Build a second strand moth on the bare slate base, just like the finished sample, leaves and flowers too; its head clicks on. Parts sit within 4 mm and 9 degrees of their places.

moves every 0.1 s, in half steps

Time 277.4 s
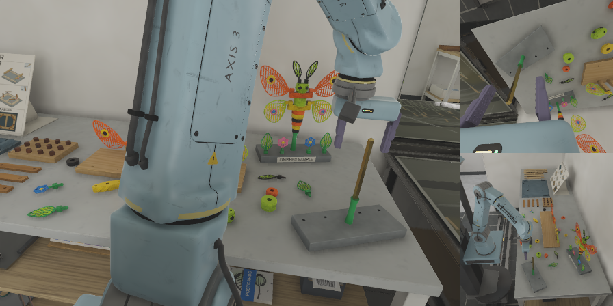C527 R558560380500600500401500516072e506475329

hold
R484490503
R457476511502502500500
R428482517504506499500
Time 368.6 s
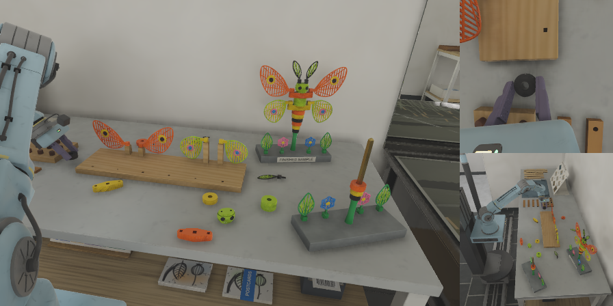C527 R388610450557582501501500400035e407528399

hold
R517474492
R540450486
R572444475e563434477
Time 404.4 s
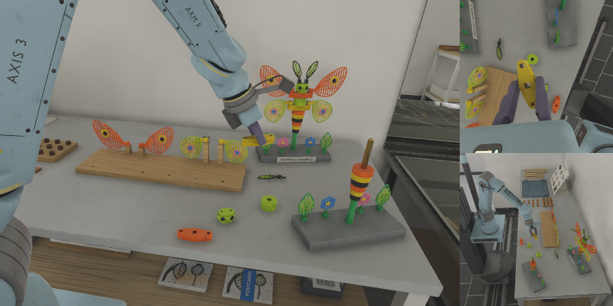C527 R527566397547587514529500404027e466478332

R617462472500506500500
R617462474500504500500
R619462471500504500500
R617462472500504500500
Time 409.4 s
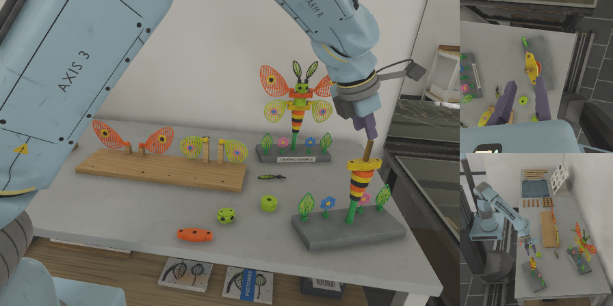C527 R573554383548587511519502402033e493481326

R500464500e502462502
R500464500e502462502
R500462500e502462502
R500462500e500460502
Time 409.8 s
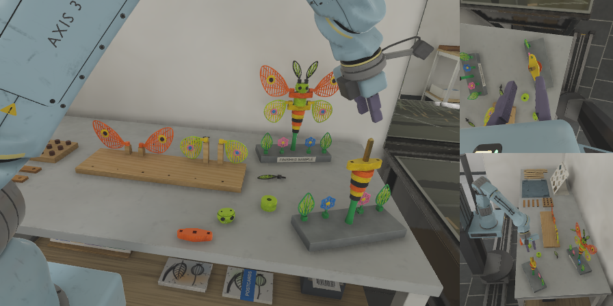C527 R573546383547587511519502402033e493473326

R500470500e503462504
R500484500e505474503
Re504492501
R500500500
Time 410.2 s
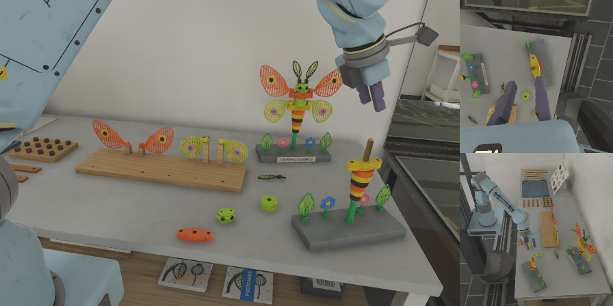C527 R573542383547587511519502402033e493467327

hold
hold
R484486513
R467478527500502500500
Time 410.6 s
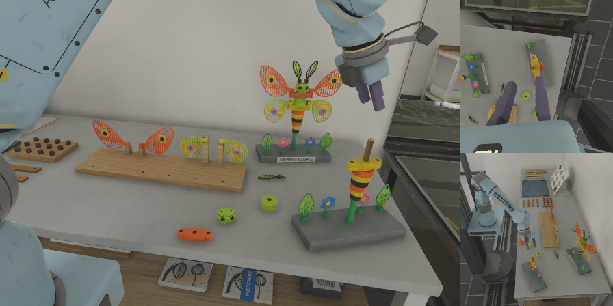C527 R572541384547587511519502402033e492467327

R442494547500504500500
R427520562498506500487
R413538573498508500500
R408546576498510502500
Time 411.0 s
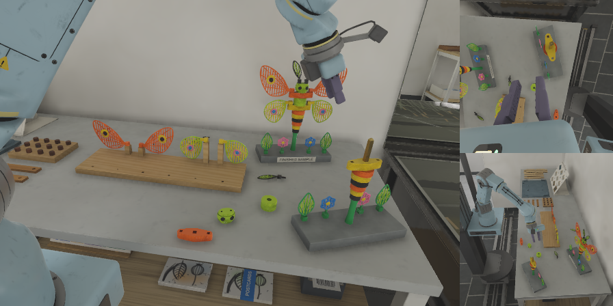C527 R557544397548587509514502401020e486464336

R409546574500512502500
R408548576500512500500
R407548574498512500500e481518565
R407548574498514502500
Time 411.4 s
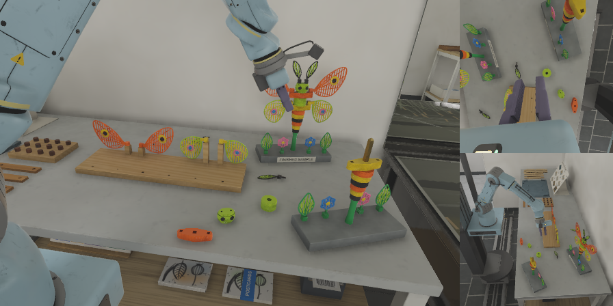C527 R536554413548588504505501400020e480467350

R407550574498514502500
R408548576500512500500
R408548576500512500500
R407548574498512502500
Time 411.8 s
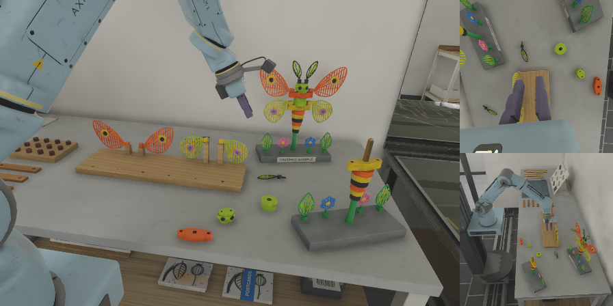C527 R516565430547588498495501400020e475474367

R407548574498512502500
R407548574500512500500
R411550574500510500500
R416554568500508502500e469560566
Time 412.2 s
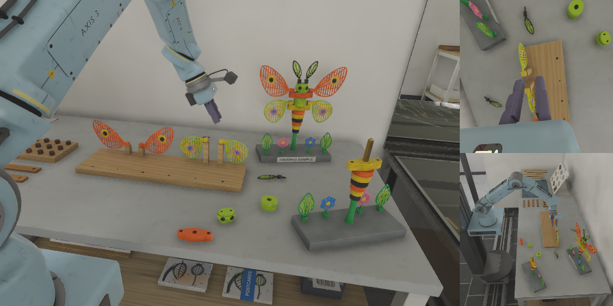C527 R498574445546589494487500401020e466485383

R437554552500506500500e478554552
R460550533
R479530517
hold
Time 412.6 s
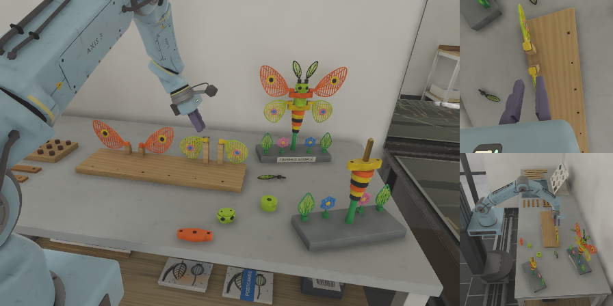C527 R485586455546589492483500401020e462494392

hold
hold
hold
hold
R502500500
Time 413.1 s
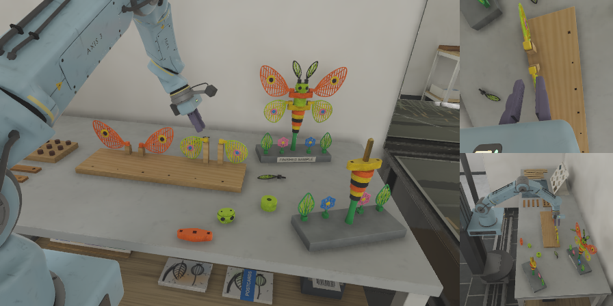C527 R486585455546589492483500401020e462494392

hold
hold
hold
R507516496500500502500
R515534495
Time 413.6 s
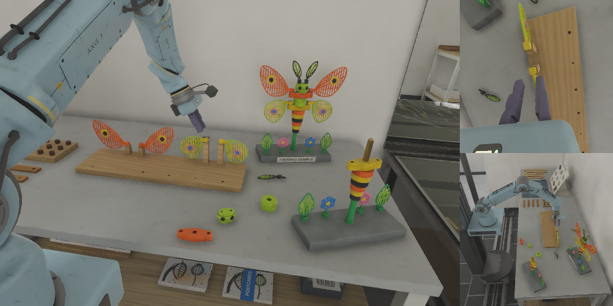C527 R486587455545589493484500401020e463495392

R520538496
R514530499500498500495
R509516502
hold
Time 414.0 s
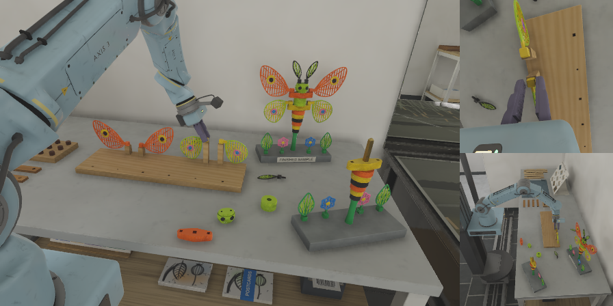C527 R490593454545589493484500401015e465498394

R501500504
R500498502500500500495
hold
R500498500500500500497
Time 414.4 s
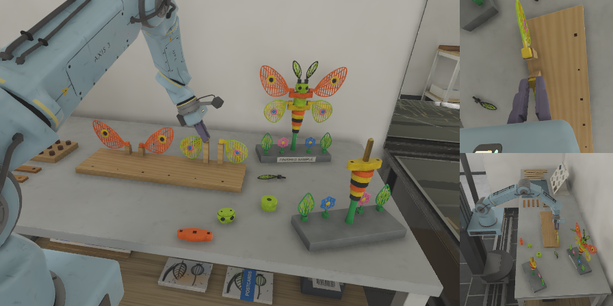C527 R490593455545589493484500401012e465499394

R500494500
R500486500
R500476500
R500472500
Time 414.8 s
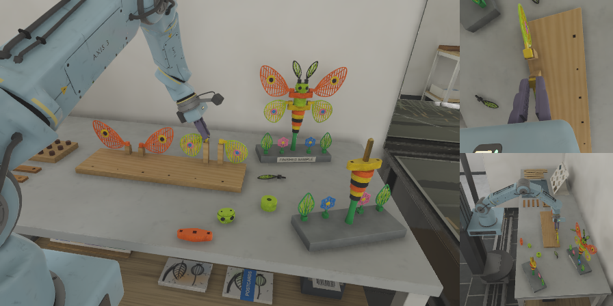C527 R490590455545589493484500401011e465497393

R500480500
hold
R500500500
hold
hold
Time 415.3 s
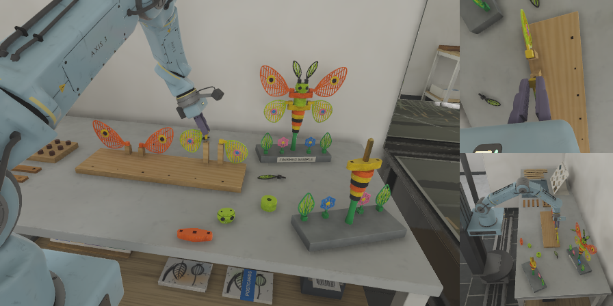C527 R490588455545589493484500401011e465495392

hold
hold
R500502500
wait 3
R500468500
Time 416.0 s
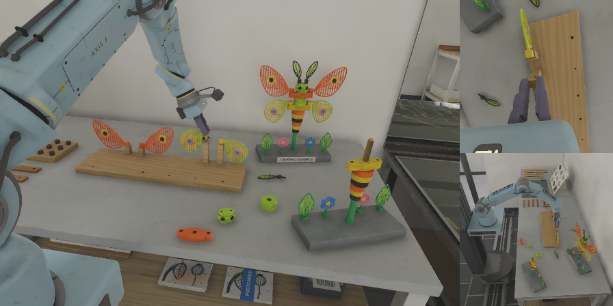C527 R490588455545589493484500401011e465496392

R504436497
R514410487
R531402473
R555418452500496500500
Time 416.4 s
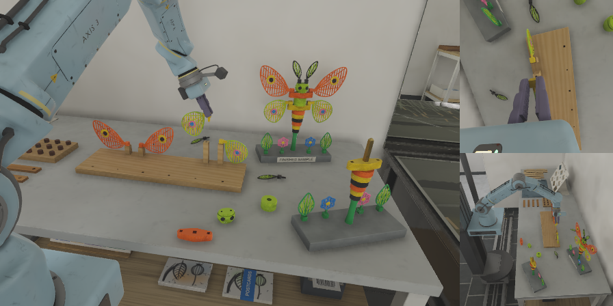C527 R493570452545589493484500401011e464485385

R576448433500492500500e539448433
R588474424500490500500
R592488422498488502500
R595492417498486502500
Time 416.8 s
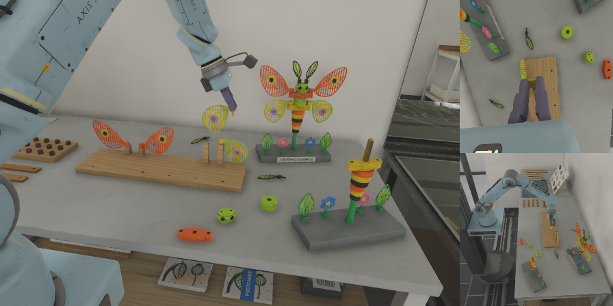C527 R511563436545589496492500400011e473475370

R597492417500486500500
R593492417500486500500
R592494420500486502500
R597494417500486502500
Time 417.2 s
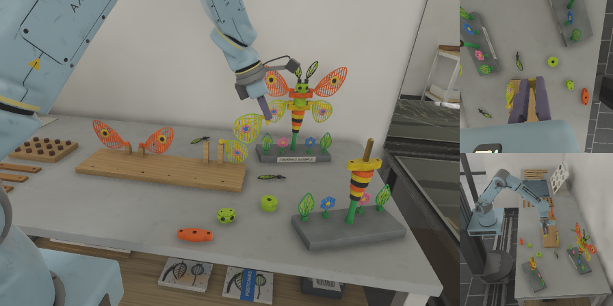C527 R532561418545589501503500400011e481470356

R597494417498486500500
R594492419498486500500
R595492417500486500500
R593496417500488500500e547508433
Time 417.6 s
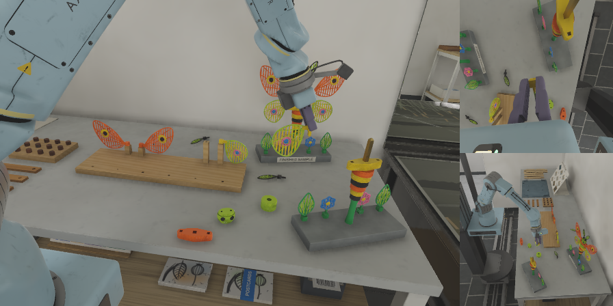C527 R553560399544590505514499401011e490469342

R586502423500490500500e549516439
R571516438e540520459
R550526455500498500500e532520477
R525520481500498500500e518512490
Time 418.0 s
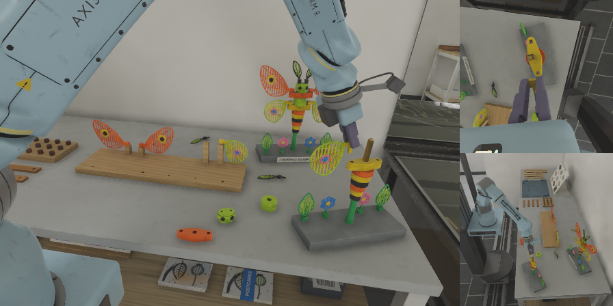C527 R569563386543590507519499402011e499473332

Re506504499
R500500500
hold
R500500500
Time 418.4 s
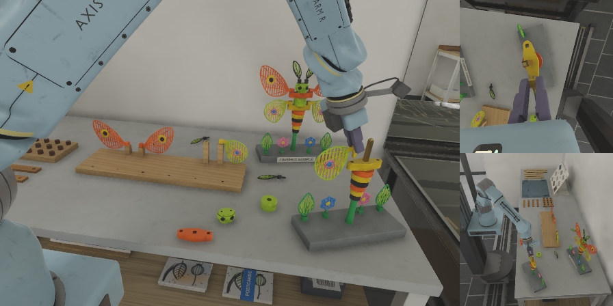C527 R570564385543590508519499402011e500474332

R500504502
R500508502500498500500
R500510502
R500508500
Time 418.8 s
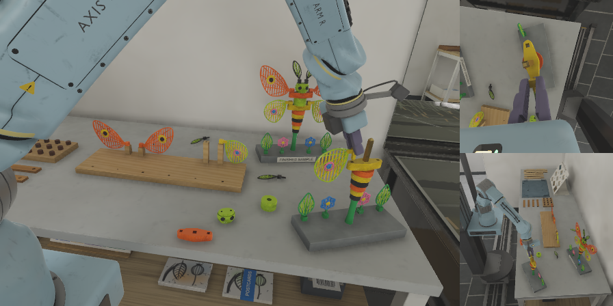C527 R570565385543590508520499402011e501474332

R500512500
R500514500
R500510500
hold
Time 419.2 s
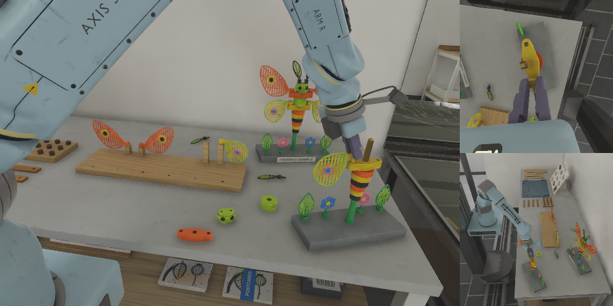C527 R570567385543590508520499402011e501475333

hold
R500504500502498500500
R500510498502496498500
R500510498501498496500
R500508500502498498506
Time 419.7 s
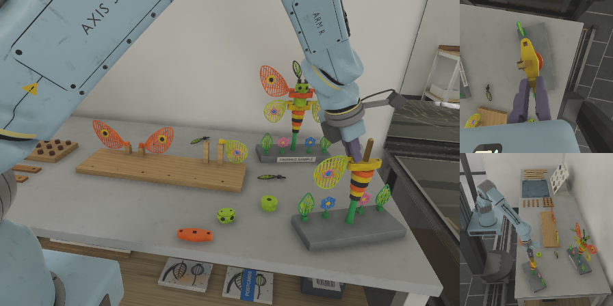C527 R570569385545589509521500402011e501475334

hold
hold
hold
hold
R499498496
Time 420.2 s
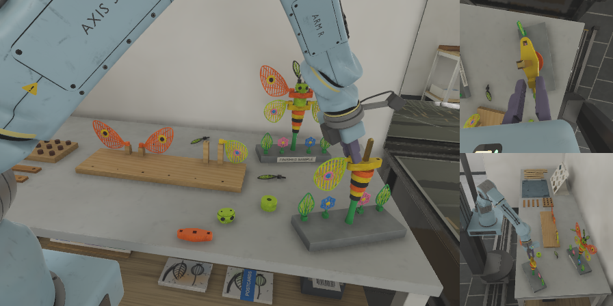C527 R570569385545589510522500402017e501476333

R499492494500500498500
R497480496
R496470499
R495460497
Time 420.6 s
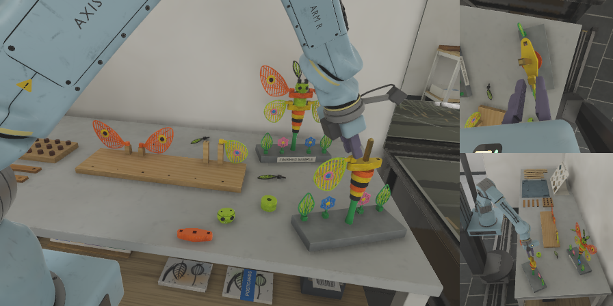C527 R569566384546588510522500403017e499473332

R497456496
R498470500
hold
R500500500
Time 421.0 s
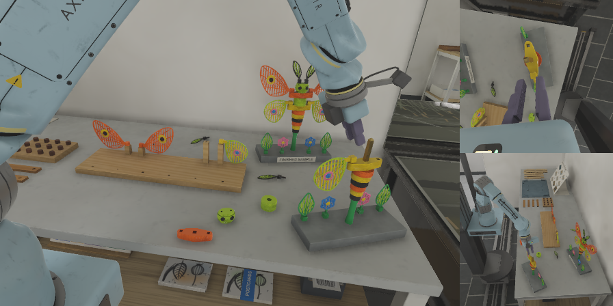C527 R569559384546588510522500402017e497471330

hold
hold
hold
R488486513
R473474528500502502500
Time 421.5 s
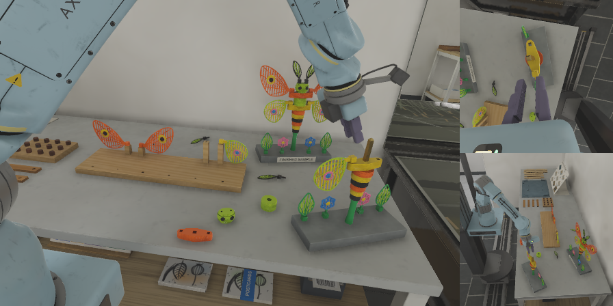C527 R568558385545589510522500402017e496470330

R449484549500504502500
R432506567500508502503
R420522578498512502500
R415530583498514502500
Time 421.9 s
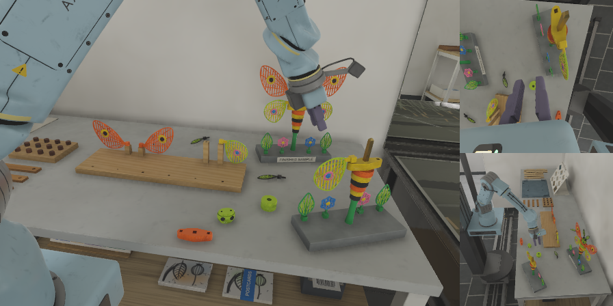C527 R552559400544589507515500401020e490469340

R413534583499514504500
R415534583501514504500
R413532583501516504500
R411534584499518504500e480528570
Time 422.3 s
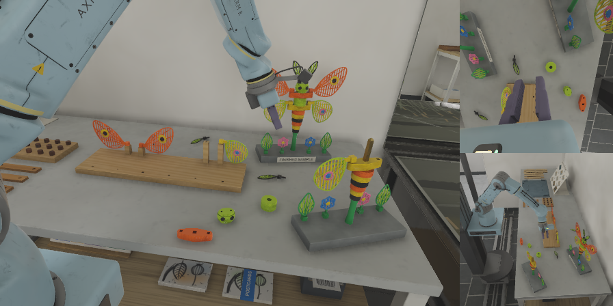C527 R535566417542591502505500400020e485472356

R415532583499516504500
R415534583501516504500
R412534586501516504500
R413534583500514502500
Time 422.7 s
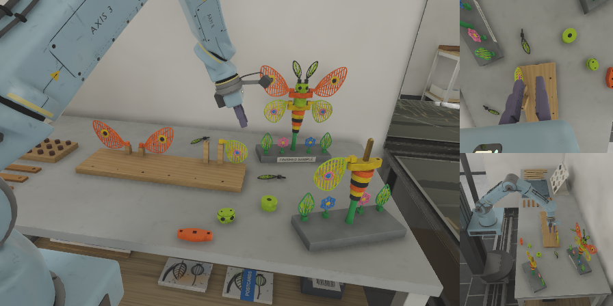C527 R514574437539592497491500400020e479480371

R417536581500512502500
R422540575500510502500
R440544557500508502500
R463542536
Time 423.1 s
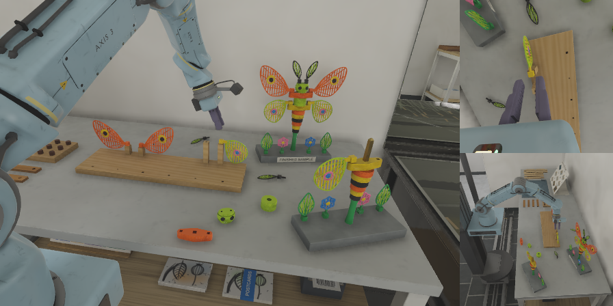C527 R499583452538592494484500401020e472491386

R483526518
R495510505
hold
hold
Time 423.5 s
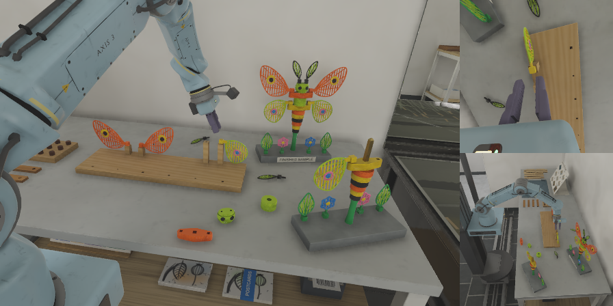C527 R497585453538592494484500401020e471494388

R508518498
R516536497
R518540496
R512530498500500502495
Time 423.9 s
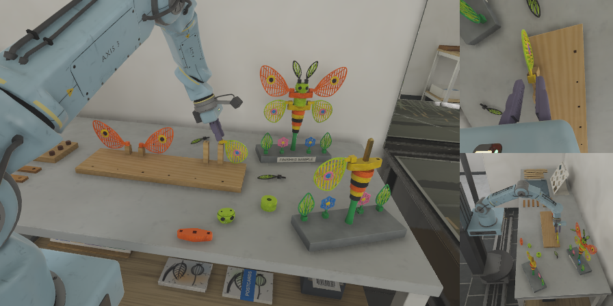C527 R500592452538592494484500401020e473497390

R506516501
R503506505
hold
R500500500
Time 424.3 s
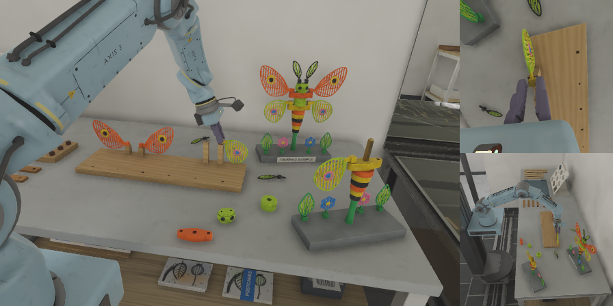C527 R501593453537593494484500401015e474499391

R500500500500498500495
hold
R500498500500500500497
R500494500
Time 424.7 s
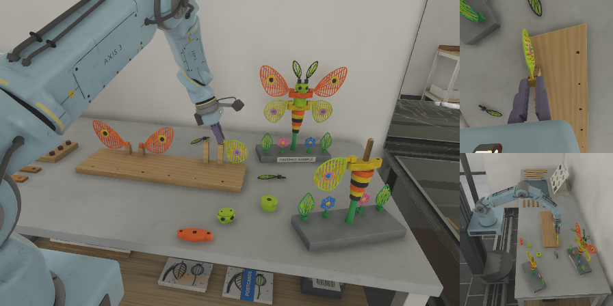C527 R501593453537593494484500401011e474499390

R500486500e505494493
R500476500
R500470500
R500480500
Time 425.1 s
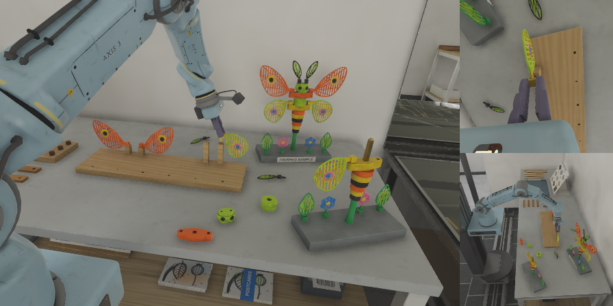C527 R501588453537593494484500401011e474496389

hold
hold
hold
R511474492
R525448481500498498500
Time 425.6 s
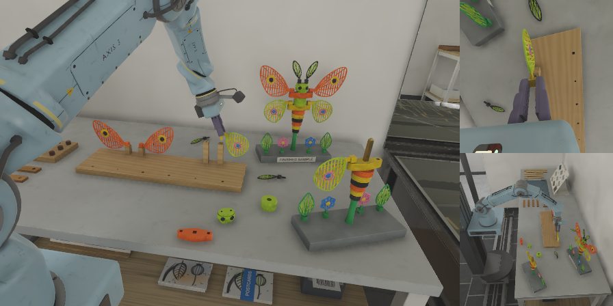C527 R502586453537593494484500401011e474495387

R551434459500494498500
R574436442500492498500
R590440430500492498500
R593444428500490498500
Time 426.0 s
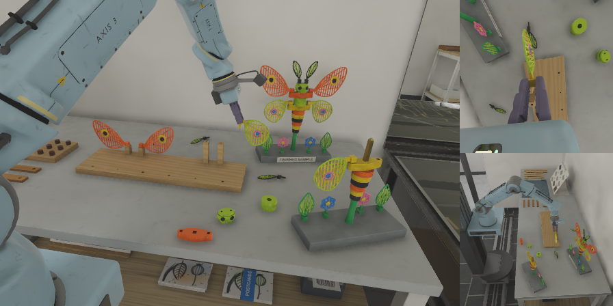C527 R516572441539592496490500401011e479484375

R595448427500488498500
R595448427500488498500
R593448428500488498500e534472430
R591448428502488498500e532476430
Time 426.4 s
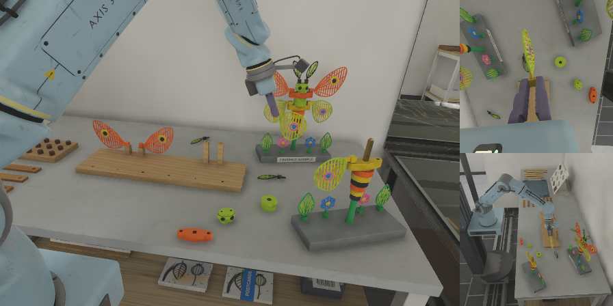C527 R537560425540591500499500400011e486476360

R593450428501488496500e527480433
R592450430499488496500
R594448430500488498500
R593448428502488498500
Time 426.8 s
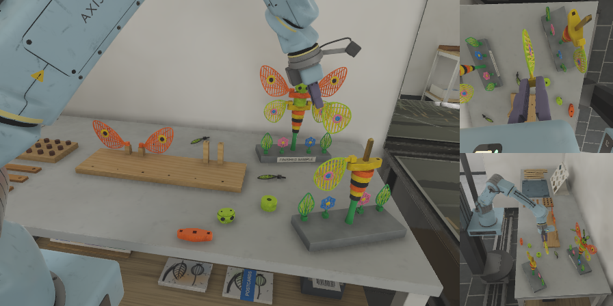C527 R557549409542591504508500400011e492473346

R593450426501488496500
R593456426499488496500
R584486433500490498500
R573520446502492498500
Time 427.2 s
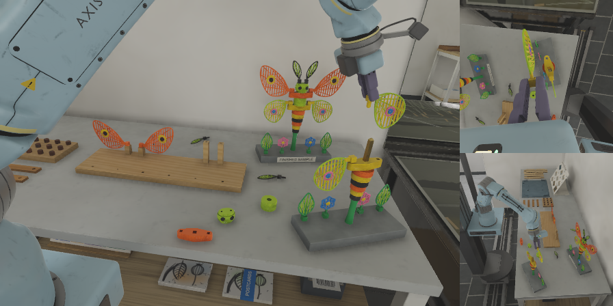C527 R577541393544590508517500401011e499474334

R546562466502492498500
R523590483500494498500
R507592494500496500500
R500574500500496500500
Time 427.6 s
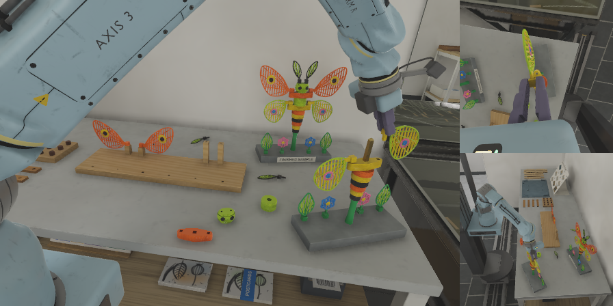C527 R584555388544589510521501402011e506480333

R498542498
R498514502
hold
hold
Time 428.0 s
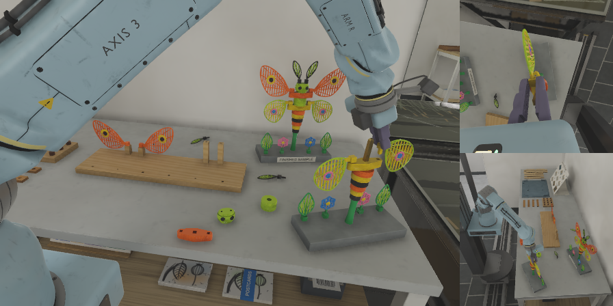C527 R584563388544589511523501403011e507482334

R500506500
R500510502
R500512502
R500510500
